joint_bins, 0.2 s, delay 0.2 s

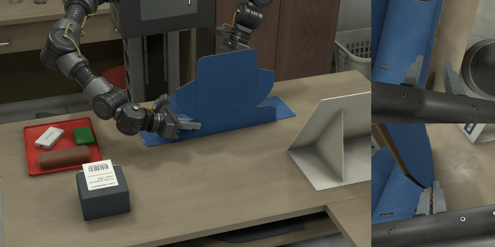R joints 84 32 -114 69 5 49 -106, 648 -92 48, 1 95 -31, 100 0 3, 2. L joints 109 32 -108 127 -47 -7 -89, 468 72 91, 21 -48 -85, -97 -1 -23, 35. Torso joints 609. Base. Camera 2052 -632 1045, -79 28 -55, 34 94 0

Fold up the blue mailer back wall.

128 128 128 128 128 128 128 0 103 161 131 120 158 163 97 112 128 128 128 128
